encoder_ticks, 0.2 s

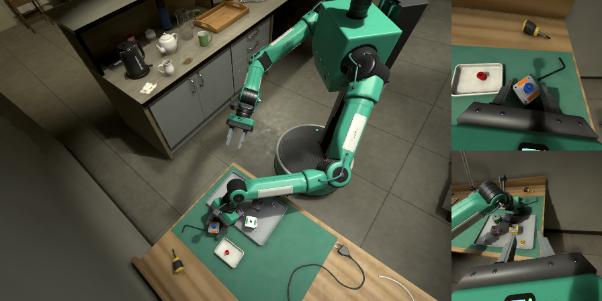R joints 66 -16 -70 69 -139 49 21, 612 378 984, 41 73 -55, 87 -50 -2, 45. L joints 38 50 -24 66 -151 60 38, 728 676 831, 53 39 -75, 59 -81 0, 60. Torso joints 610. Camera 608 938 1735, 4 -58 -81, -99 6 -10
2798,1870,1252,2830,466,2610,2284,45,2477,2614,1777,2802,331,2734,2478,60,610

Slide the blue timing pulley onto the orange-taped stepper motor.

2798,1870,1252,2830,466,2610,2284,45,2477,2614,1777,2801,332,2734,2477,68,610
